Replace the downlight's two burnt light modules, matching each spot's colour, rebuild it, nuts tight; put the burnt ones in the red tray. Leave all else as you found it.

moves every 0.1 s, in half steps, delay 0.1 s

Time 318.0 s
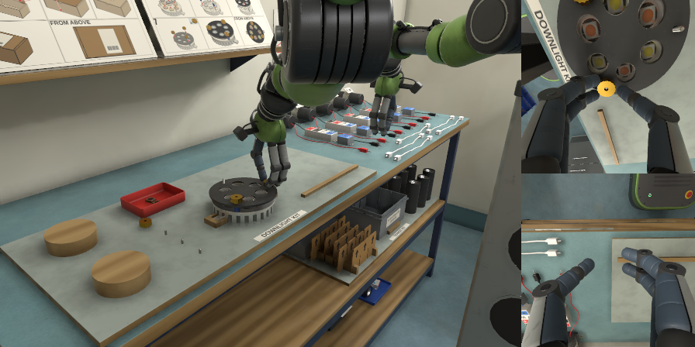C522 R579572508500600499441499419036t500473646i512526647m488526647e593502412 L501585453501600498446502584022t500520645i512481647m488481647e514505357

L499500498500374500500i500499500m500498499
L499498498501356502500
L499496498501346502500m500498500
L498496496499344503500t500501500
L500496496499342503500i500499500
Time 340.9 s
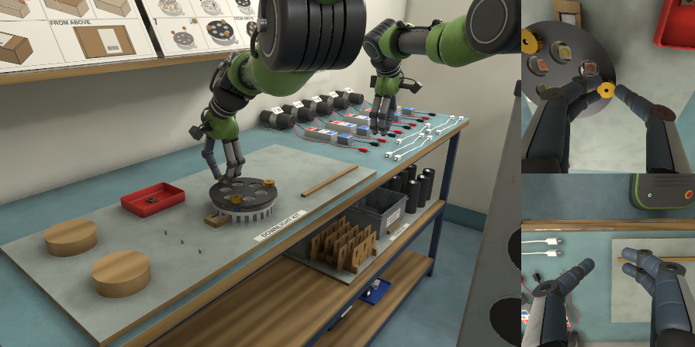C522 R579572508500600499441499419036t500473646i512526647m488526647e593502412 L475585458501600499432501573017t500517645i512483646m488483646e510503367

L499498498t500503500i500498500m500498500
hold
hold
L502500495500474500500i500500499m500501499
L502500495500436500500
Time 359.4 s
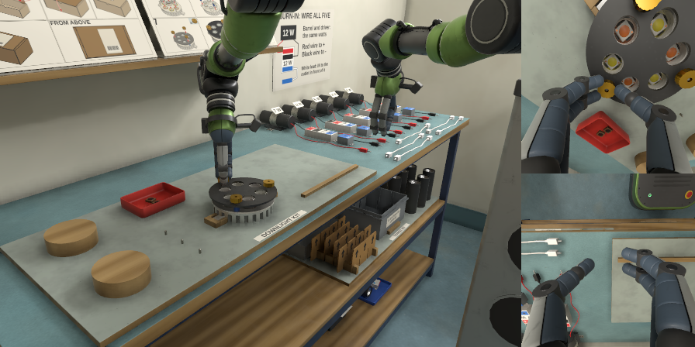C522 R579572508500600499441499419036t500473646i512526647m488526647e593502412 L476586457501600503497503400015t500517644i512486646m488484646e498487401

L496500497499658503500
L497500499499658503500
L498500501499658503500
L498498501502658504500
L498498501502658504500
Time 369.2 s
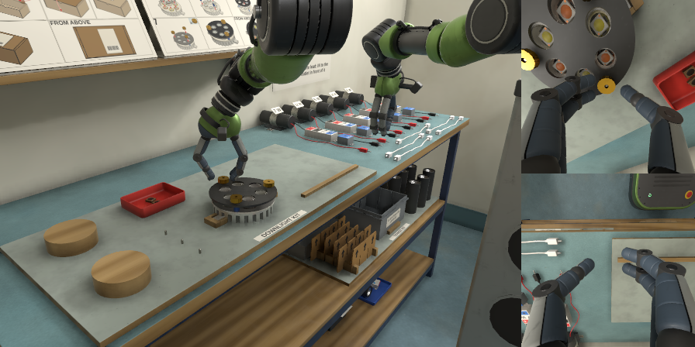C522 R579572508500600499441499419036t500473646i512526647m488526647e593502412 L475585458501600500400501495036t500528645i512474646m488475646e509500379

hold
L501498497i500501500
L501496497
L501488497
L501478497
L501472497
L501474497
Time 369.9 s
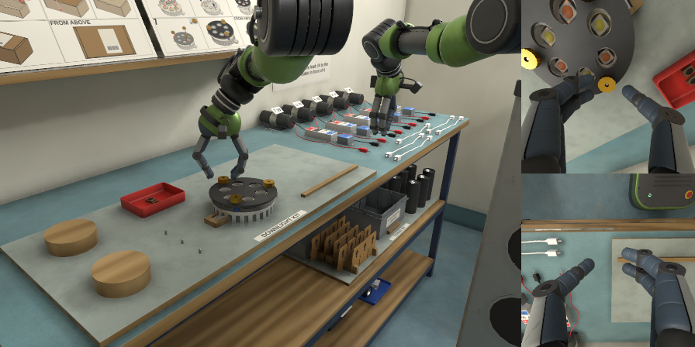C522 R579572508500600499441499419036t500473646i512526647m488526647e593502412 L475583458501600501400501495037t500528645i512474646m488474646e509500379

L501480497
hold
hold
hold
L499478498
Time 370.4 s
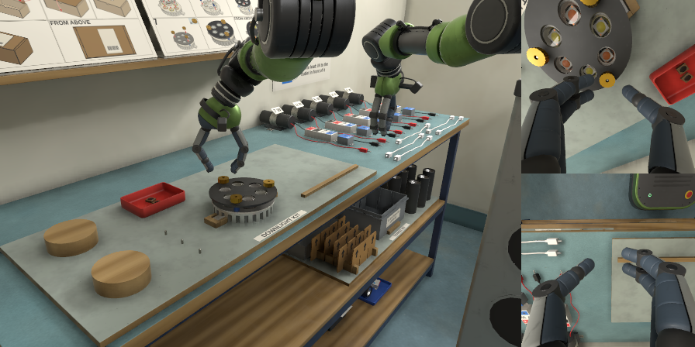C522 R579572508500600499441499419036t500473646i512526647m488526647e593502412 L475580458501600500400501495037t500528645i512474646m488474646e509500377

L500454496
L496430479
L491420457
L480438423500498500500
L471464393
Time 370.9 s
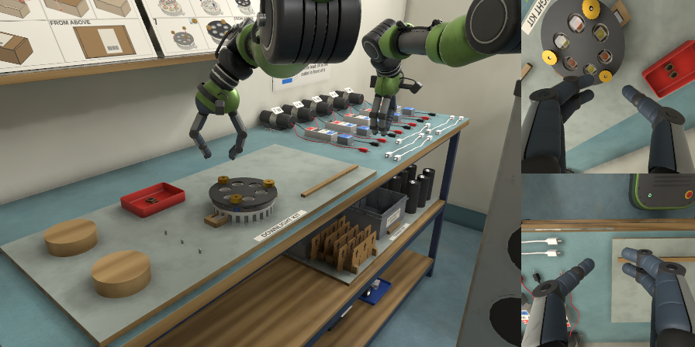C522 R579572508500600499441499419036t500473646i512526647m488526647e593502412 L475569455501600501400501495037t500528645i512474646m488474646e510502373

L465488369500496500500
L463498361498496501500
L463500359498496501500
L463500361498496501500
L465500360
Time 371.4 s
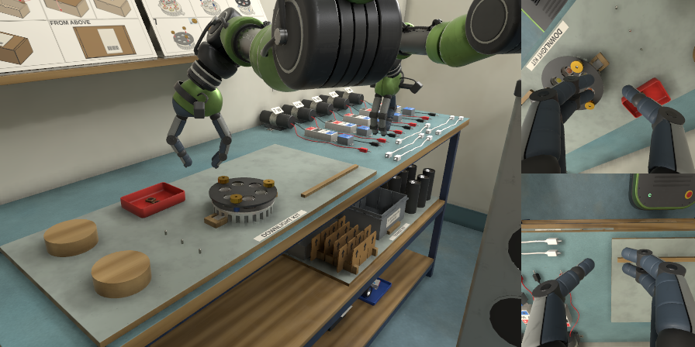C522 R579572508500600499441499419036t500473646i512526647m488526647e593502412 L467567427501600501400501492037t500528645i512474646m488474646e515505348

L468500361499496503500
L473500358499496503500
L480500357499496503500
L488500357
L496500358498496501500
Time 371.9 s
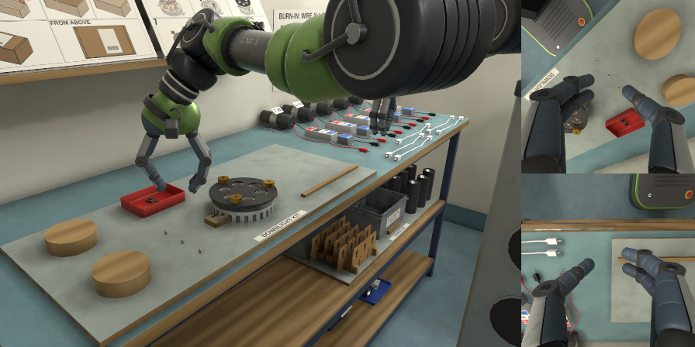C522 R579572508500600499441499419036t500473646i512526647m488526647e593502412 L461567401501600501401501490037t500528645i512474646m488474646e525503333

L503500363
L505498371499496503500
L507498393
L505500419
L504500451
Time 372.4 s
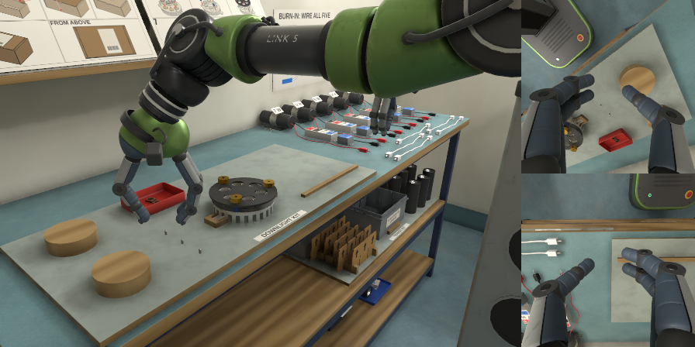C522 R579572507500600499441499419036t500473646i512526647m488526647e593502412 L462567374500600501401500488037t500528645i512474646m488474646e547496325

hold
hold
hold
hold
hold
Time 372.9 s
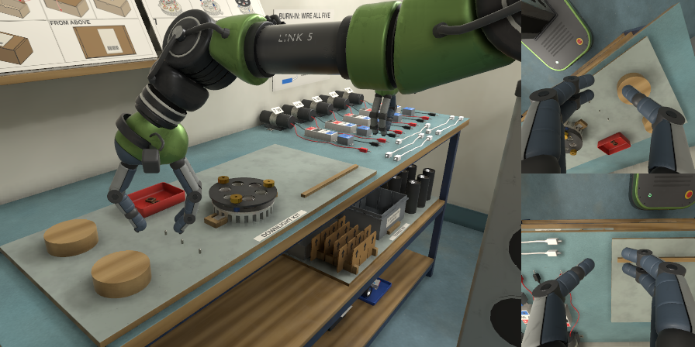C522 R579572508500600499441499419036t500473646i512526647m488526647e593502412 L462567371500600500401500488037t500528645i512474646m488474646e550495326

hold
hold
hold
hold
hold
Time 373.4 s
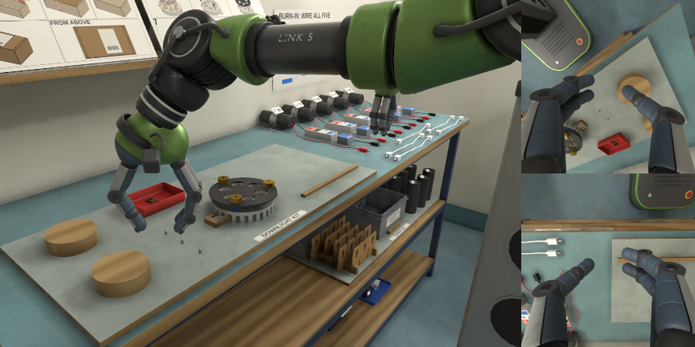C522 R579572508500600499441499419036t500473646i512526647m488526647e593502412 L462567371500600500401500487037t500528645i512474646m488474646e550495326

hold
hold
hold
hold
hold
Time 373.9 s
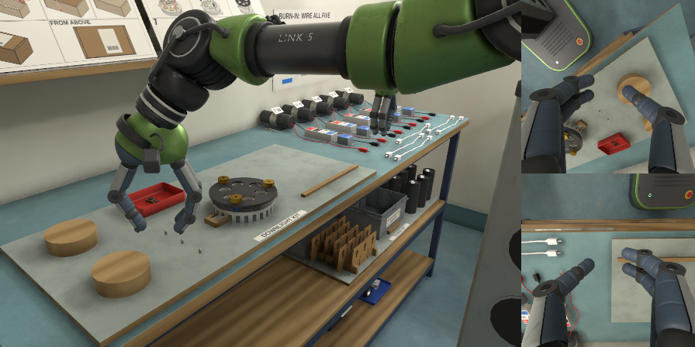C522 R579572508500600499441499419036t500473646i512526647m488526647e593502412 L462567371500600500401500487037t500528645i512474646m488474646e550495326

done
